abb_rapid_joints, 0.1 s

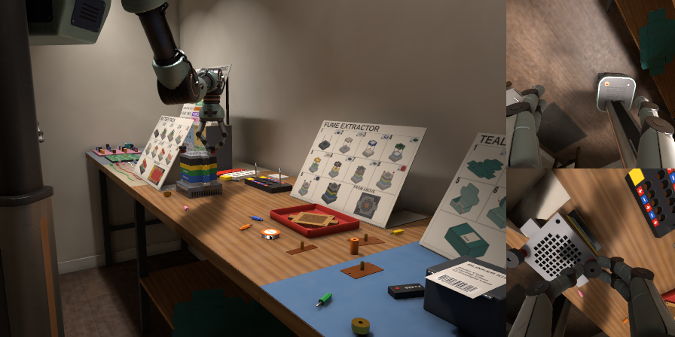R joints 30 6 72 5 -102 84, 571 -282 180, 0 0 -100, 8 -100 0, 18, tips 0 -17 145, 12 17 146, -12 18 146. L joints -5 24 123 27 -115 104, 367 309 222, 0 0 -100, 0 -100 0, 126, tips 0 75 145, 12 -74 147, -12 -74 147. Torso joints 892. Base. Camera -797 -615 350, 97 13 -18, 14 -99 0
T_ROB_R: MoveAbsJ [30.0,5.8,71.7,5.3,-101.9,83.9], vmax, fine, tool0;
T_ROB_R: g_MoveTo 17.5;
T_ROB_R: Set_thumb [0.0,-17.3,145.1];
T_ROB_R: Set_index [11.5,16.9,146.1];
T_ROB_R: Set_middle [-11.5,17.7,145.9];
T_ROB_L: MoveAbsJ [-5.1,24.3,123.2,26.9,-115.0,104.4], vmax, fine, tool0;
T_ROB_L: g_MoveTo 126.1;
T_ROB_L: Set_thumb [0.0,75.1,145.4];
T_ROB_L: Set_index [11.5,-74.1,146.5];
T_ROB_L: Set_middle [-11.5,-74.1,146.5];
Set_torso [891.7];
Set_base [0.0,0.0,0.0];

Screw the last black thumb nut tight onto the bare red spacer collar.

T_ROB_R: MoveAbsJ [30.2,5.6,71.1,4.7,-101.4,113.8], vmax, fine, tool0;
T_ROB_R: g_MoveTo 2.6;
T_ROB_R: Set_thumb [0.0,-5.0,140.0];
T_ROB_R: Set_index [11.5,8.6,143.3];
T_ROB_R: Set_middle [-11.5,8.1,142.7];
T_ROB_L: MoveAbsJ [-5.0,24.2,123.2,26.9,-115.1,104.4], vmax, fine, tool0;
Set_base [-0.1,0.2,0.0];
